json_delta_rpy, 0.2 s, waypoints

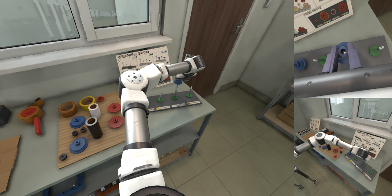R 982 -45 191, 59 26 -77, 41 -91 1, 21. Base. Camera 252 17 659, 72 15 -67, 20 -98 0

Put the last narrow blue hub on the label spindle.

{"arm": {"position": {"x": 4.1, "y": 4.3, "z": -27.0}, "grip": 0.15}}
